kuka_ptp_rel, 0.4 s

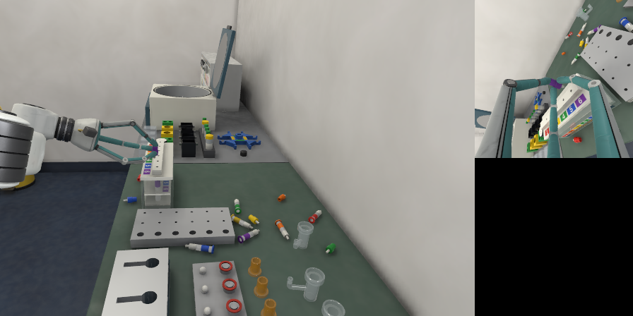R joints 64 52 -90 92 3 -93 -61, 704 -518 199, 52 -79 -32, -8 32 -94, 14, tips 0 -13 197, 12 7 198, -12 6 198. Torso joints 401. Base. Camera -43 -864 541, 91 13 -40, 17 -98 8

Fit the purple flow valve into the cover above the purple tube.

PTP_REL {A1 -1.95, A2 -3.52, A3 -2.44, A4 -6.31, A5 -4.09, A6 0.24, A7 1.36}
GRIP(0.1)
SET_middle({middle_x 1.1, middle_y 1.1, middle_z 0.4})
